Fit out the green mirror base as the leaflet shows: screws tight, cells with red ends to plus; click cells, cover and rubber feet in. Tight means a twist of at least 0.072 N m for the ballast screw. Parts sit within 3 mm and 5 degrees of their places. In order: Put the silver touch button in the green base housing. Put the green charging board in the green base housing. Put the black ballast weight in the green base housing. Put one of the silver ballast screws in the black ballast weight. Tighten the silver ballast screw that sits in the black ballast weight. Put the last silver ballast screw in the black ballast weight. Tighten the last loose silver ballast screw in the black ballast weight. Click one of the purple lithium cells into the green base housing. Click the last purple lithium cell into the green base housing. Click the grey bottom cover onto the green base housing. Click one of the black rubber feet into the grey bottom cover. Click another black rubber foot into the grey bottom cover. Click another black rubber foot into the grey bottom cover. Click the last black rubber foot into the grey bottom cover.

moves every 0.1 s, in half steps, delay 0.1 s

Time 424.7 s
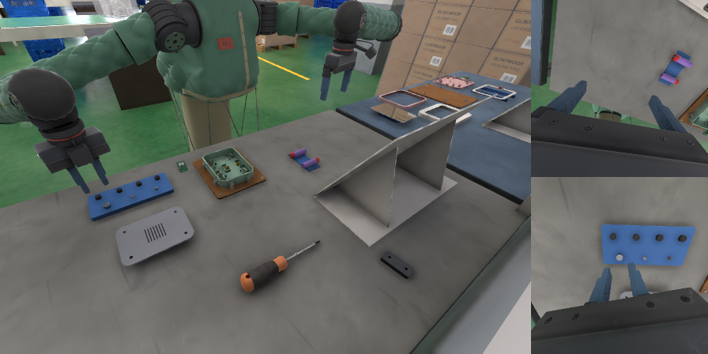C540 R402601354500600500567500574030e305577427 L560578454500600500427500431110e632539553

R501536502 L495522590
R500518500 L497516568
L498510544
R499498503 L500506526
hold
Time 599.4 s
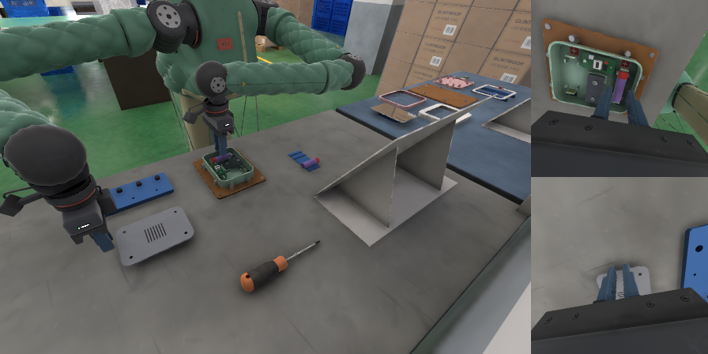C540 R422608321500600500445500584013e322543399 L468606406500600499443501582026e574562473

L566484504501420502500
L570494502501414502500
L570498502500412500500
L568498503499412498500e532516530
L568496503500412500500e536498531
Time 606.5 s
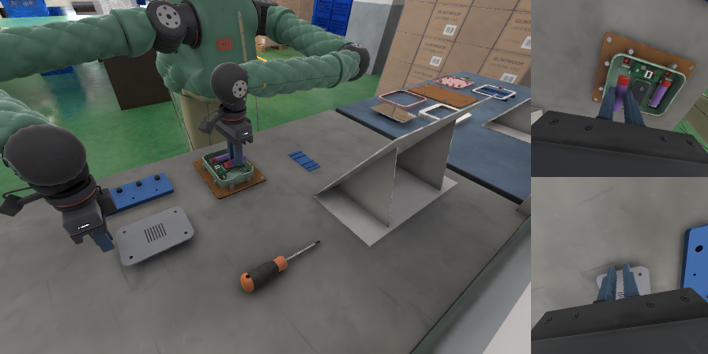C540 R422608321500600500445500584013e322543399 L480604387501600500442500582017e574555471

L501510502
hold
hold
hold
L500502504
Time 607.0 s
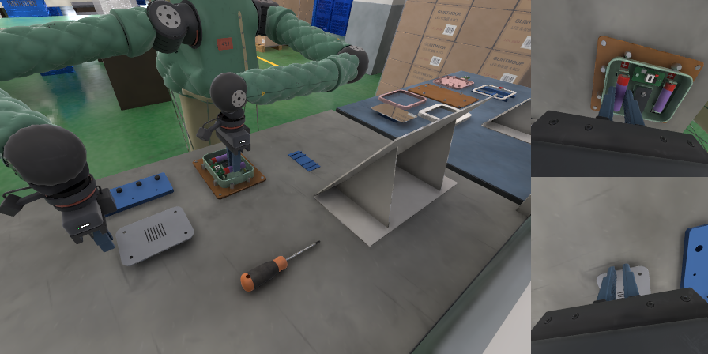C540 R422608321500600500445500584013e322543399 L480608386500600499445501584017e574556471

L500508504502498499500
L501512504
L501512502
L499512503
L499510503
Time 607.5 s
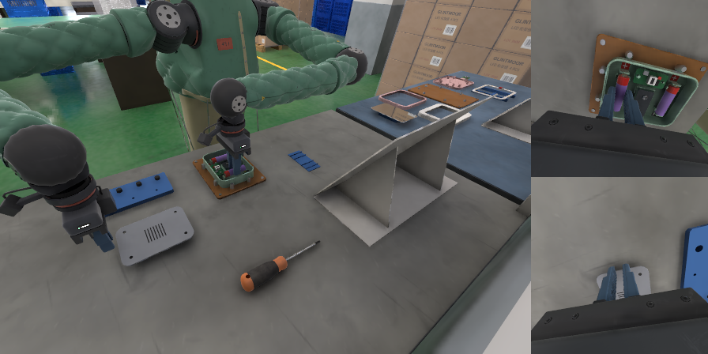C540 R422608321500600500445500584013e322543399 L480611386500600500445500583017e574558471

L500510504
L500512504
L501514502
L501512502
hold
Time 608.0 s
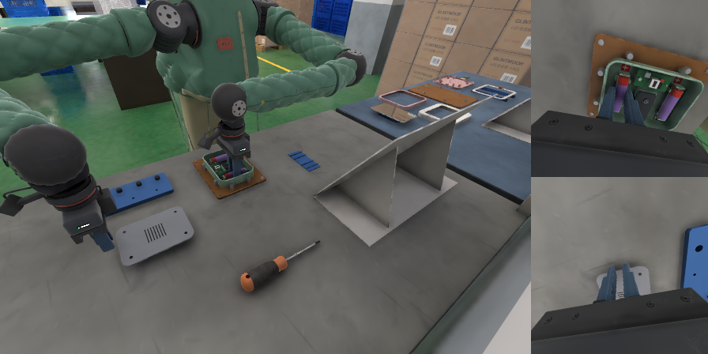C540 R422608321500600500445500584013e322543399 L480614386500600500445500583017e574560472

hold
hold
L500500504
L500492504
hold
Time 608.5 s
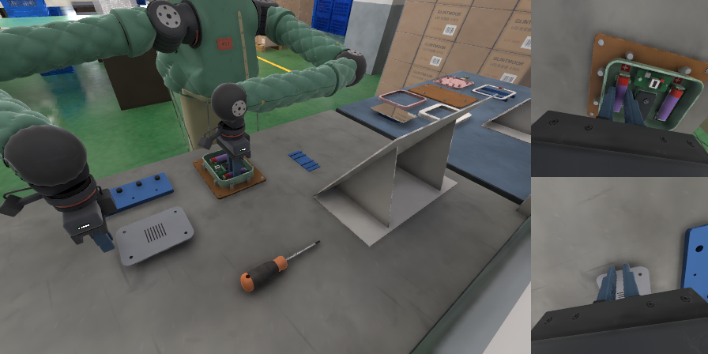C540 R422608321500600500445500584013e322543398 L480614386500600500445500583017e574560472

hold
hold
L499492503
hold
hold
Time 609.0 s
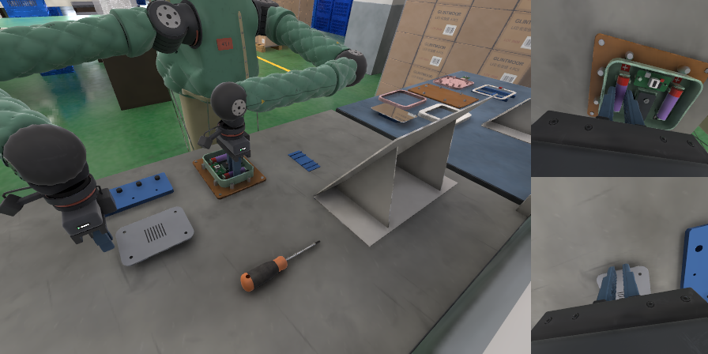C540 R422608321500600500445500584013e322543399 L480613386500600500445500583017e574559472

L501492504
hold
hold
hold
L499500503500500500514
L499504503500500500509
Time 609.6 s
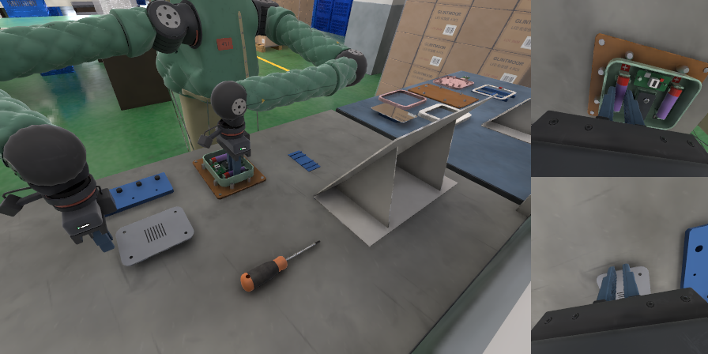C540 R422608321500600500445500584013e322543399 L480613386500600500445500583017e574559472

hold
L501500502
hold
hold
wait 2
R499496503500500500540 L500486504
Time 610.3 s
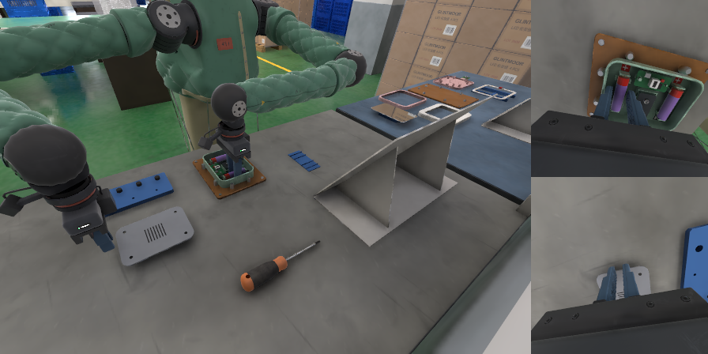C540 R422608321500600500445500584013e322543399 L480614386500600500445500583026e574560472

R499496503500500500540 L500474504
R500496504498500501540 L501456504
R500496504498500501540 L508442510
R499496503500500500540 L532438532e528474515
R501496502500500500528 L557446557e555474536
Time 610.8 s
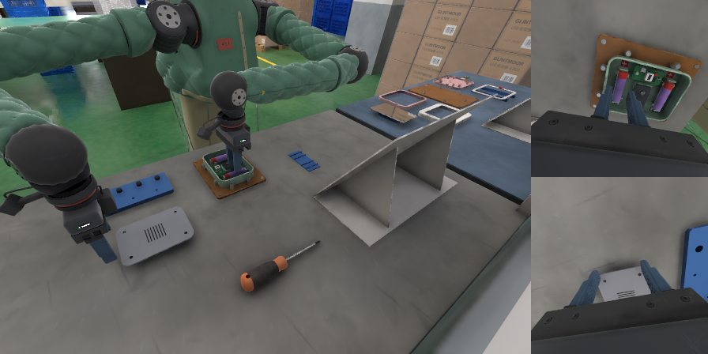C540 R422608321500600500445500584082e322542399 L480606387500600500445500583026e575556472

L577458573
L584464580
L586466584
L586468584
L583468583
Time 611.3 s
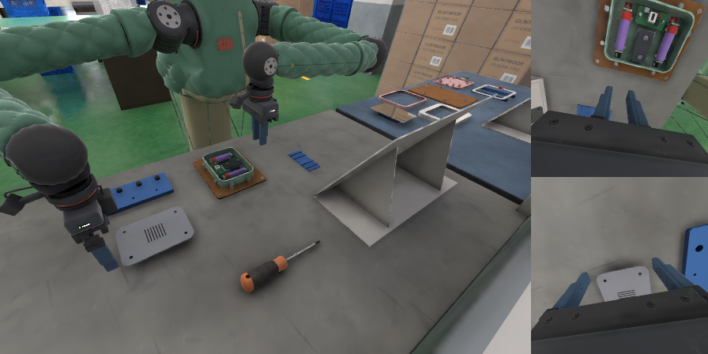C540 R422608321500600500445500584110e322543399 L500595405500600499445501583026e595551488

R499496503 L584468580e566488579
L573474570e554484569
L561478560e544492560
L542484546
L526488526
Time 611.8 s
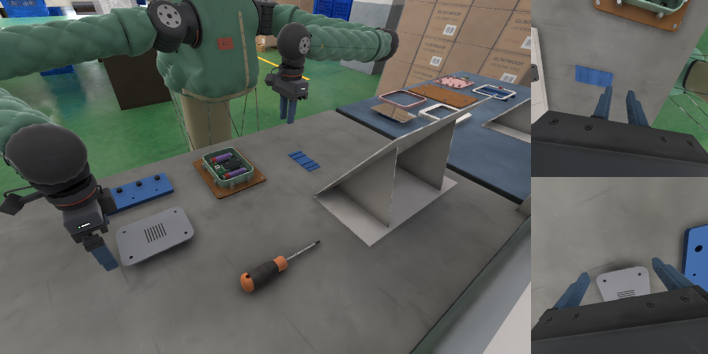C540 R422608321500600500445500584110e322543399 L518588423500600499445500583026e613548509

L512492513
hold
hold
hold
hold
R501504502
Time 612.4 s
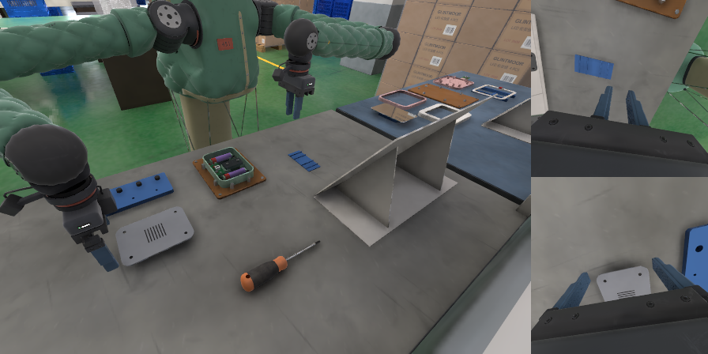C540 R422608321500600500445500584110e322543399 L523586428500600500445500583026e615547513

R501514502
R503520503
R506520504
R513512510
R519502514500500500500
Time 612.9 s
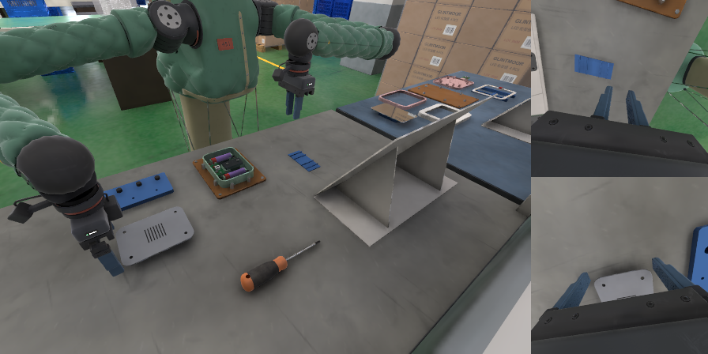C540 R423613321500600500445500584110e323544398 L523586427500600500445500583026e615547513

R523496519
R528496521
R531496522
R531496522
R531496522
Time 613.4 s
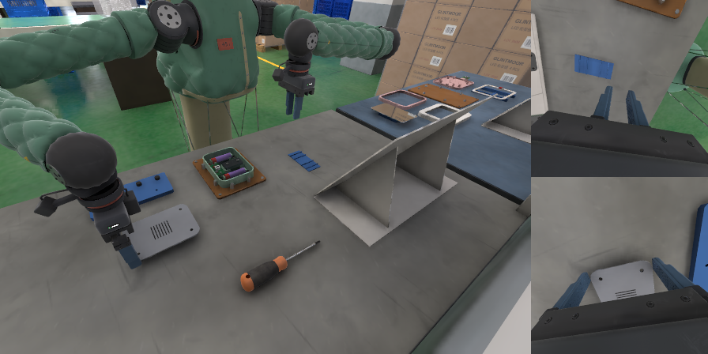C540 R430613326500600500445500584110e325548396 L523586428500600500445500583026e615547513

R531498522
R525498520
R517496517
R512496513
hold
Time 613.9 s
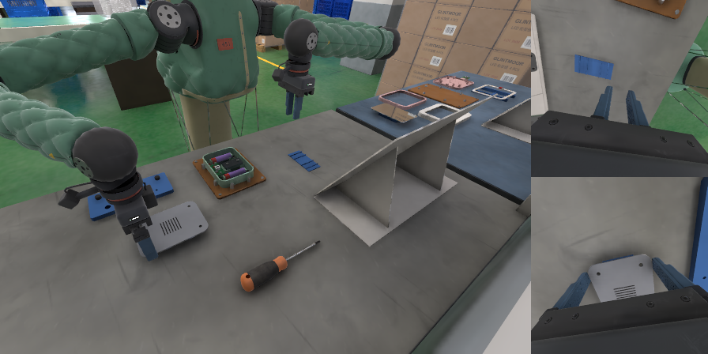C540 R436613330500600500445500584110e327551395 L523586427500600500445500583026e615547513

hold
hold
R501496502500500500490 L499498503
R499496503500500500490
R499496503500500500460
R499496503500500500490
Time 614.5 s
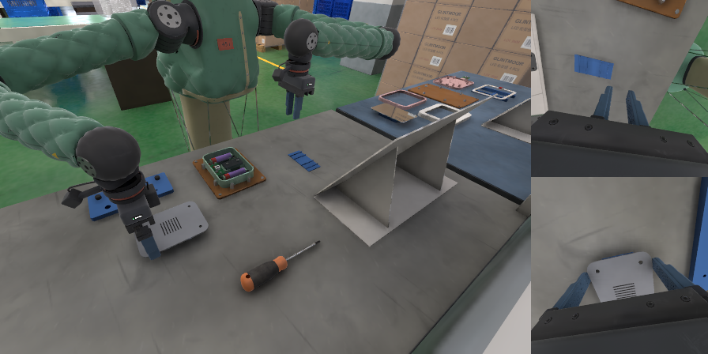C540 R437613330500600500445500584110e328552394 L523586428500600500445500583026e615547513

R501496502500500500490
R501496502500500500490
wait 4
R500488504
R500478504
R499464503
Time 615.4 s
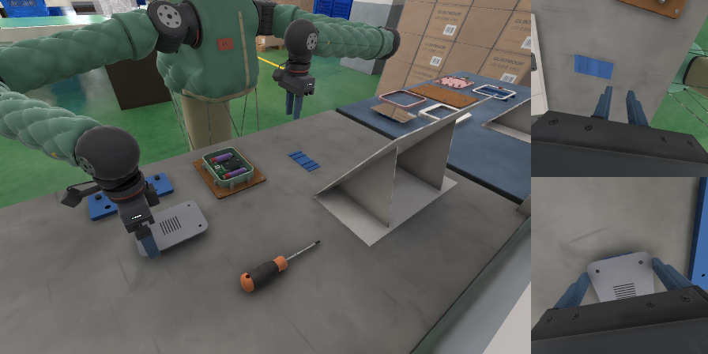C540 R437612330500600500445500584109e328552394 L523586427500600500445500583026e615547513

R502454506500498500500
R515444520500484500500
R529446540500468500500
R547464563500452500500
R560486579500438500500
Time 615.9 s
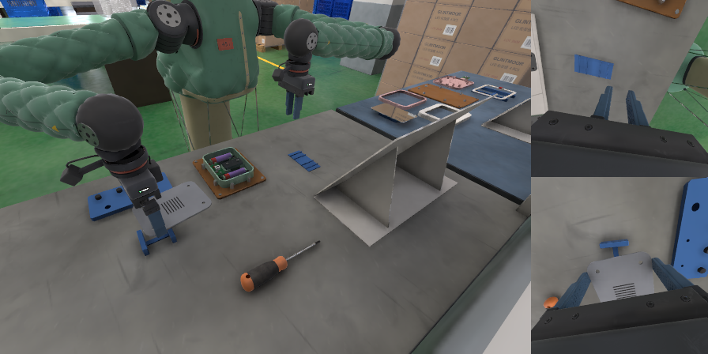C540 R441601336499600500432500574109e328551394 L523586428500600500445500583026e615547513

R567496587500430500500e537536479
R568498589500430500500e540538477
R568496589502430499500e546542475
R566496588502432499500
R568496589502430499500
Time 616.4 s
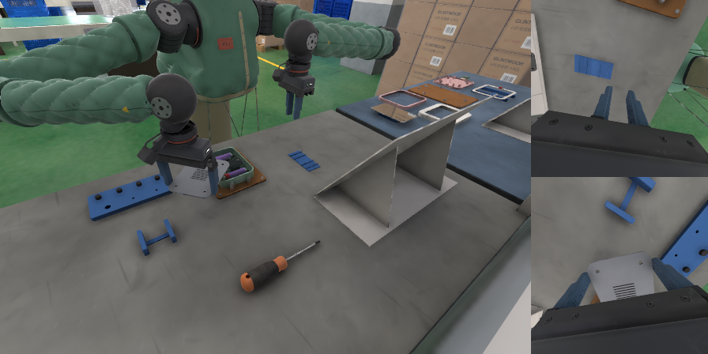C540 R459600359500600500402500518109e336558389 L523587428500600500445500583026e615547513

R565498586500432500500
R567498587500430500500
R563498582500434500500
R552512570502448499500
R535524550502464499500
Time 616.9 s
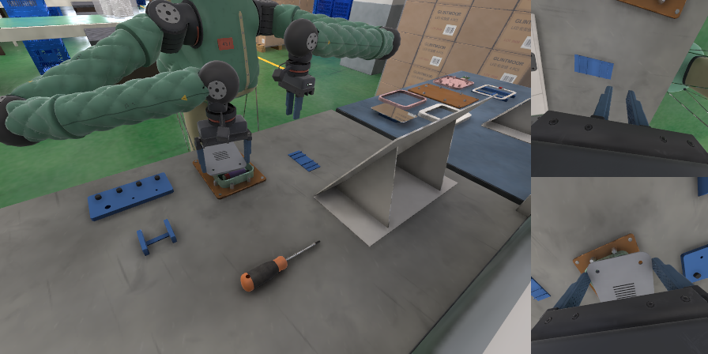C540 R477601381500600499410499456109e352570382 L523586428500600500445500583026e615547512

R518524527500480500500
R506520510
hold
R499500503
R499496503500500500500
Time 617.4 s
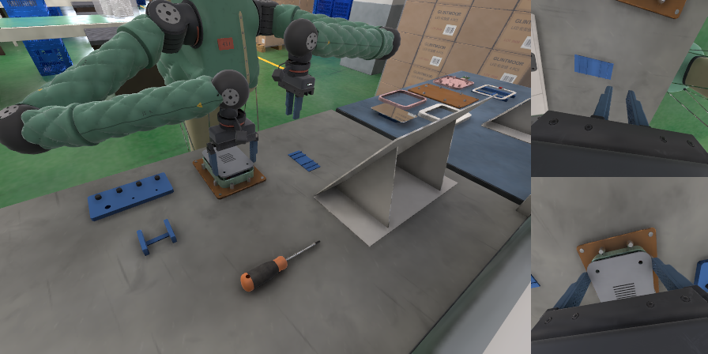C540 R480606385500600500416500446109e357575382 L523586428500600500445500583026e615547512

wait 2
R498498501501500502500
R496502501500500506500
R495504504501500508500
R497504503501500508500
R499502503500500506500
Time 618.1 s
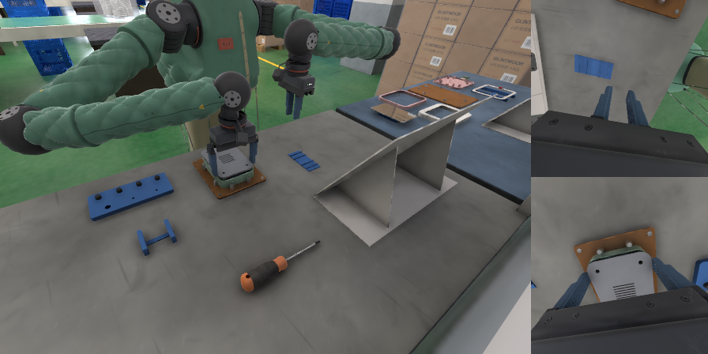C540 R480607386496600501416497445109e358575381 L523586428500600500445500583026e615547512

R500502504
R503500503
R504498500
R506498500
R507498501499500498500
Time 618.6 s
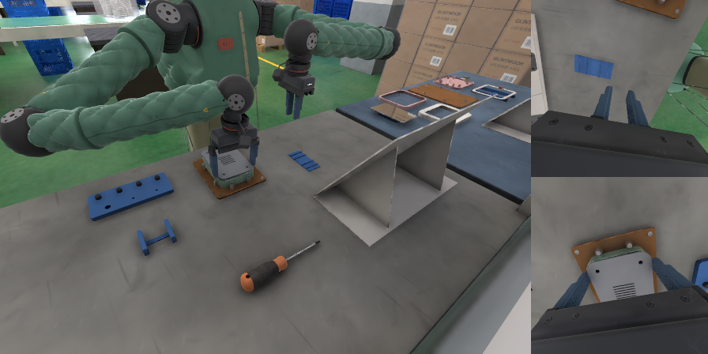C540 R480609385493600501416495445109e360576381 L523586428500600500445500583026e615547512

R505498502500500496500
R503498501501500491500
R502500499501500491500
R502500499499500492500
R502500499495500493500
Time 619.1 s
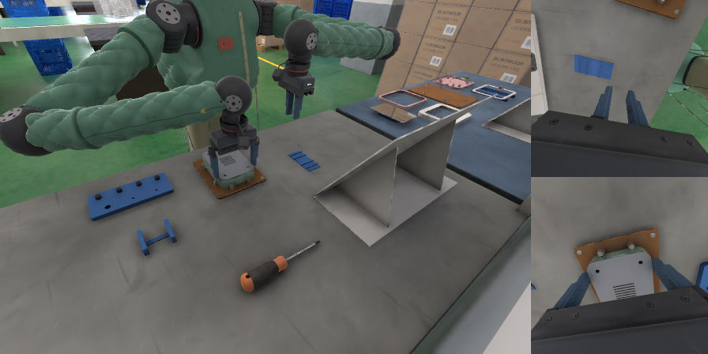C540 R481609385498600502416499445109e358576382 L523586428500600500445500583026e615547512

R500498500494500496500
R500498500
hold
hold
R500498500499500498514
hold
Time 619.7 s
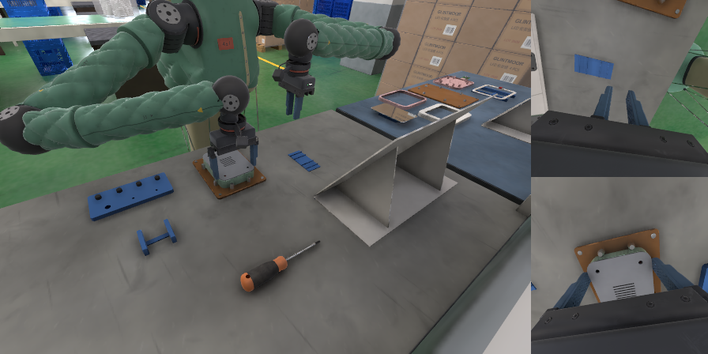C540 R481610385500600500416500445109e357576382 L523586428500600500445500583026e615547512

hold
hold
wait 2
R501496502498500501500
hold
hold
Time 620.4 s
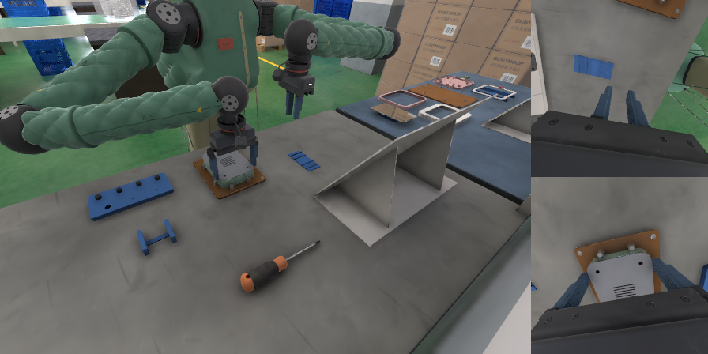C540 R481610385501600499416500445110e356576382 L523586428500600500445500583026e615547512

hold
R503498497
R507498491500500500500
R512496482
R515496479500500500500
R515492479
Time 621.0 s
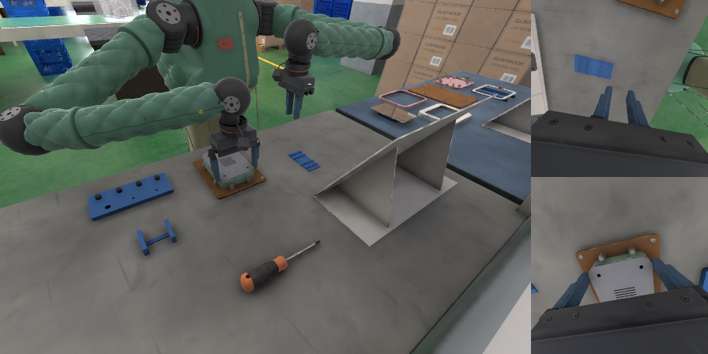C540 R482610384500600500416500445110e358576382 L523586428500600500445500583026e615547512

R513488484
R506484493500500500500
R500484500
R499486503
hold
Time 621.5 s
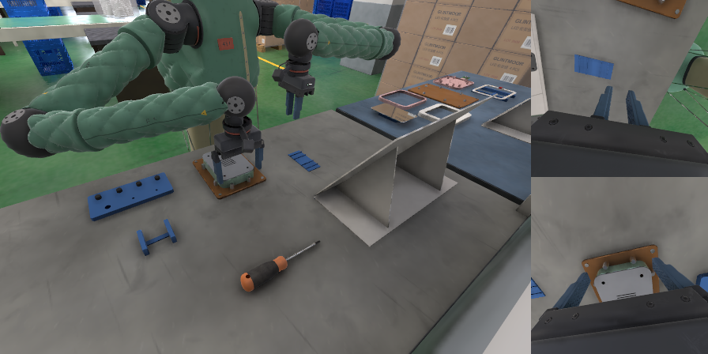C540 R484607379500600500416500445110e361577381 L523586428500600500445500583026e615547512

hold
R501498502
hold
hold
R496496510500500500460
R489496520500500500460
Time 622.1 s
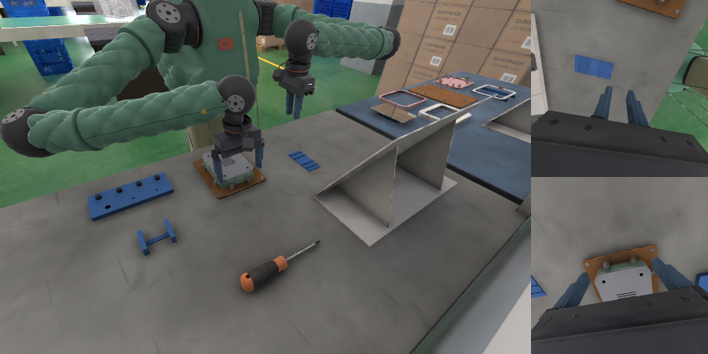C540 R484607379500600500416500445110e361576380 L523586428500600500445500583026e615547512

R481496533500500500460
R473496545500500500460
R468496549500500500460
R468496549500500500464
R470498549
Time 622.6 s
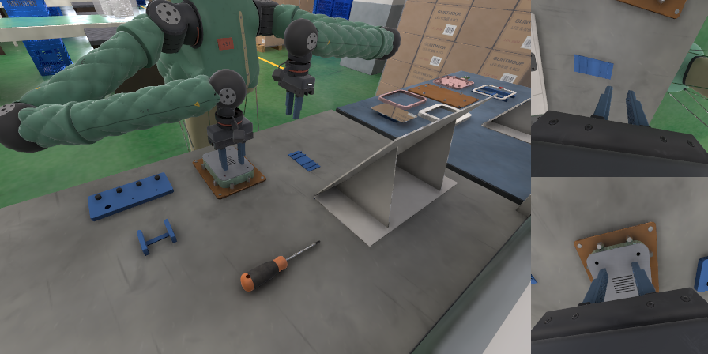C540 R478607389500600500416500445032e355574382 L523586428500600500445500583026e615547512

R474500543
R485508528
R494514511
R498514505
R499512503
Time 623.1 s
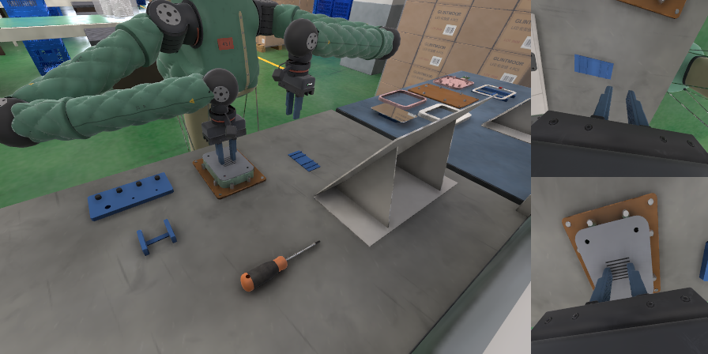C540 R474609396500600500416500445028e350572384 L523586428500600500445500583026e615547512

R499512503
R499516503
hold
R499516503501500502500
hold
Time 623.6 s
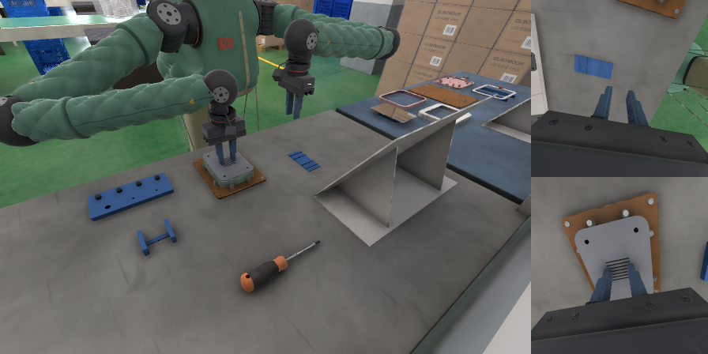C540 R474609396500600500416500445028e349572385 L523586428500600500445500583026e615547512

hold
R499508503
R499496503
R497476503500502500500
R489456500500504500500
R458456493500518500500
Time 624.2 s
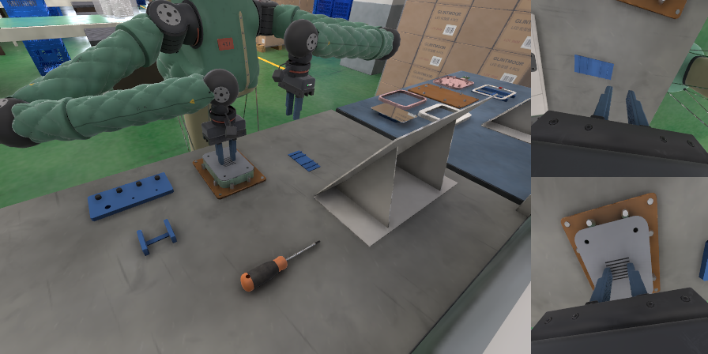C540 R473608396500600500416500446028e350572384 L523587427500600500445500583026e615547512

R426470482498534501500
R404484476498544501500
R397494475500546500500
R394496472500548500500
R396496471500548500500
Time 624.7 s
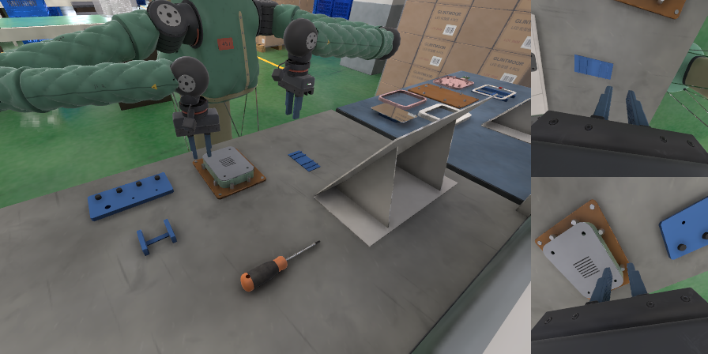C540 R454602391500600500404500473028e328551394 L523586428500600500445500583026e615547512

R398496472500548500500
R401500473500546500500e440386571
R420514478500536500500
R445528486500524500500
R472530494500512500500
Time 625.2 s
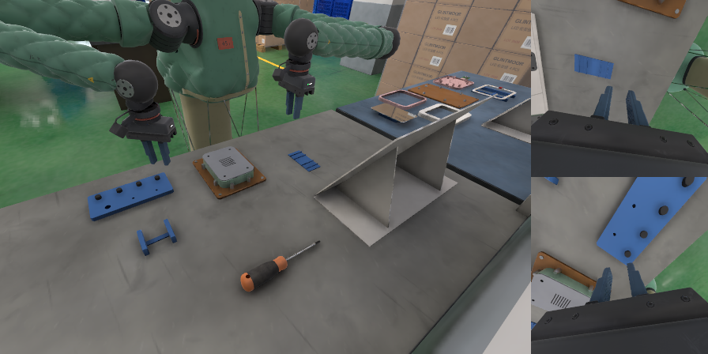C540 R428603383500600500401500515028e309518414 L523586428500600500445500583026e615547513

R491522499
R501510502
hold
R500496504
hold
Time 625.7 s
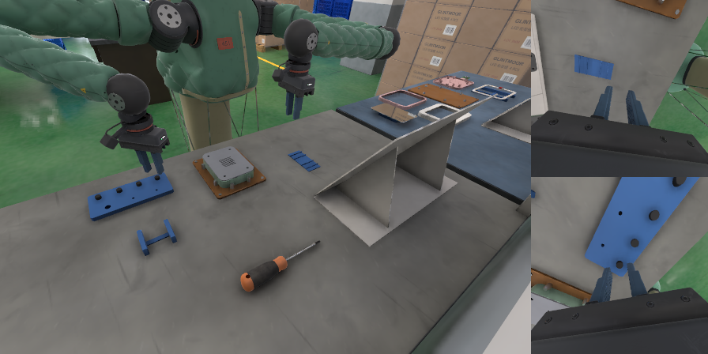C540 R424609382500600500402500520028e308516415 L523586427500600500445500583026e615547513

hold
hold
R501498502
R503498501
hold
hold
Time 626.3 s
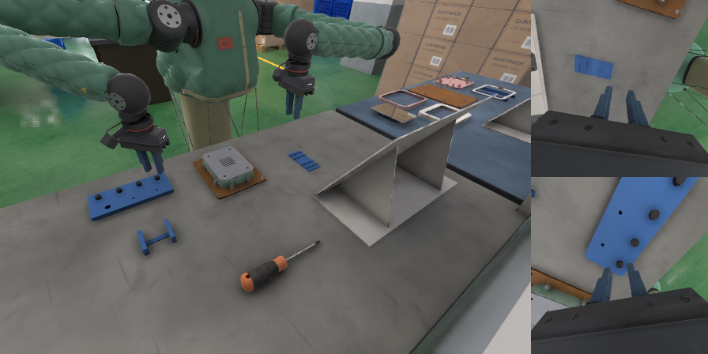C540 R424609382500600500402500520028e308516415 L523586428500600500445500583026e615547513

hold
R499506503
R497514503500502500500
R499518503
R500518504
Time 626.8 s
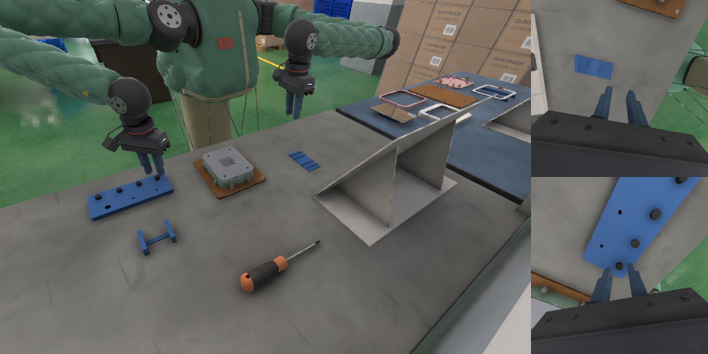C540 R424611382500600500402500521028e308516415 L523586428500600500445500583026e615547513

R500518504
R499512503
hold
hold
R501498502
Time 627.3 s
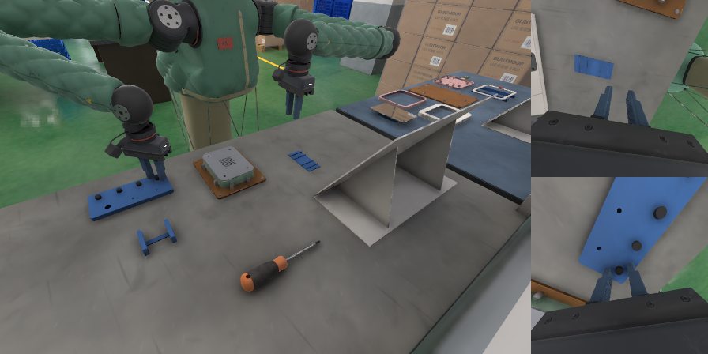C540 R424615382500600500402500521028e309517414 L523586428500600500445500583026e615547513

hold
R499498503500500500472
R499496503
hold
hold
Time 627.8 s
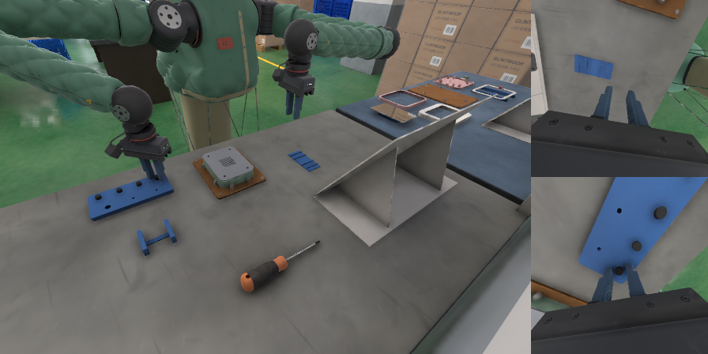C540 R424615382500600500402500521014e309517414 L523586428500600500445500583026e615547513

hold
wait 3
R499488503
R499476503
R501460502498500501500
R505446502
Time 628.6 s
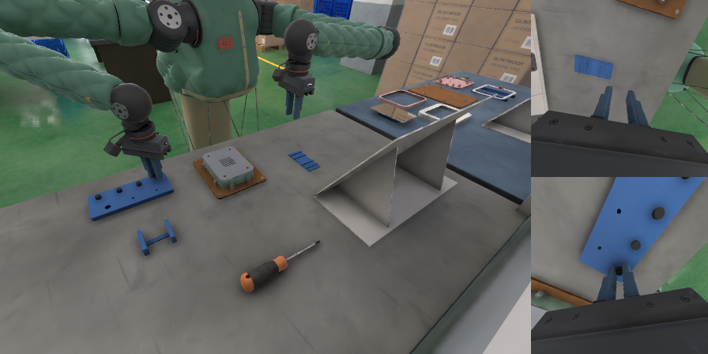C540 R424613382500600500402500521012e309516414 L523586427500600500445500583026e615547513

R524438506
R549440508
R578462512
R598486512
R607498513
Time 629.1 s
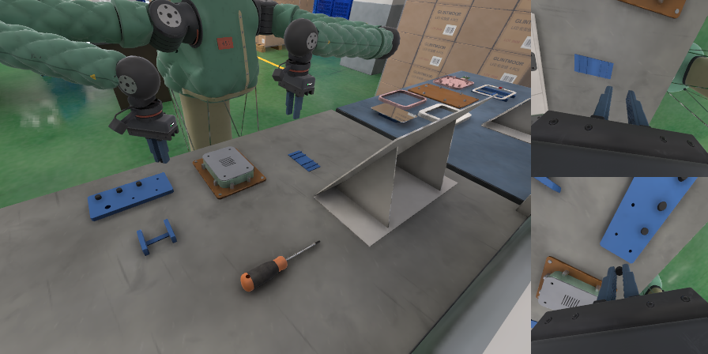C540 R431600383500600500402500521012e312525409 L523586428500600500445500583026e615547513

R607500513
R607498515
R610496516
R612498515e631610441
R614498515
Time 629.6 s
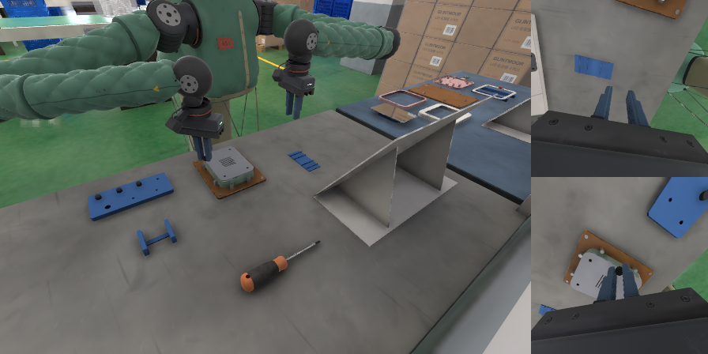C540 R463600386500600500402500521012e339562388 L523586427500600500445500583026e615547513

R605500514e623564457
R590510514e601532466
R559516508e563518481
R529520508e530516494
R506516504
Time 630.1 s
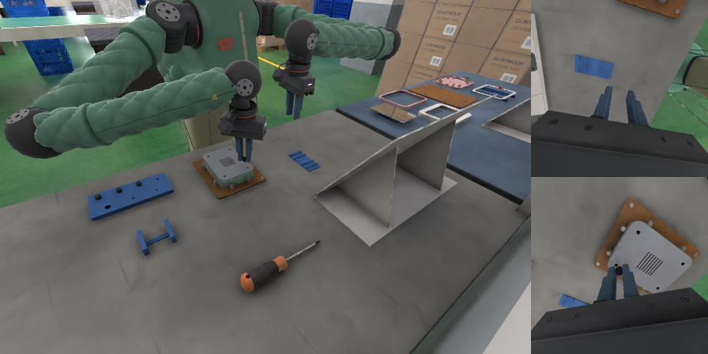C540 R488603389499600500402499521012e367576378 L524586427500600500445500583026e615547512

R499508503
hold
hold
hold
R501500502
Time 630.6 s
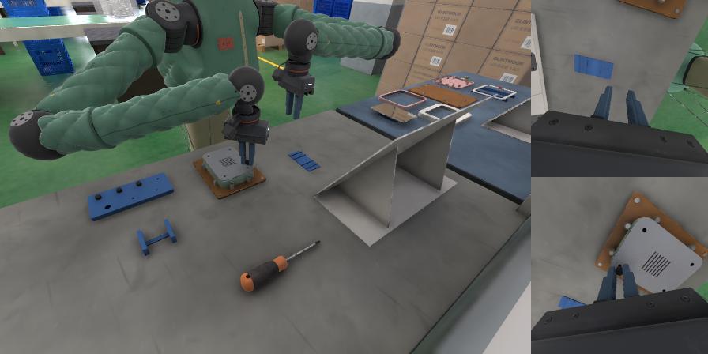C540 R489605389500600500402500521012e367577378 L523586428500600500445500583026e615547512

R500506500
R498508501
R499510503
R499510503
R501508502
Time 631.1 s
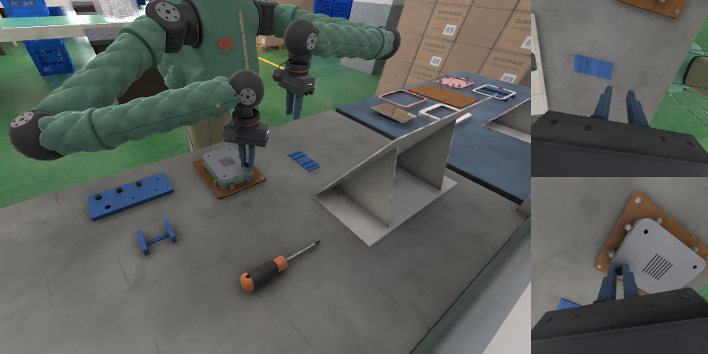C540 R489607389500600500402500521012e367577379 L523586428500600500445500583026e615547512

R501508502
R501510502
hold
hold
R500498500
R500492500
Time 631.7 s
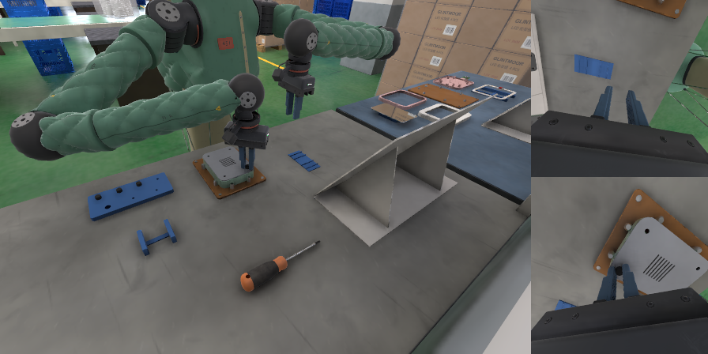C540 R489609389500600500402500520012e366578379 L523586428500600500445500583026e615547512

R500490500
hold
hold
hold
R501490502
hold
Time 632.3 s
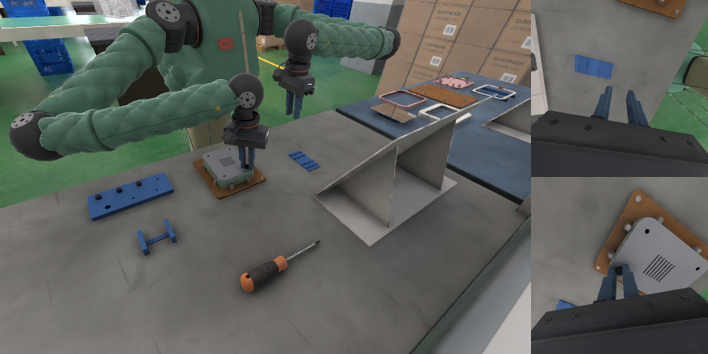C540 R489609389500600500402500521012e366578379 L523586428500600500445500583026e615547512

R501490502
hold
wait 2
R500496500500498500515
R500500500500498500512
R500500500
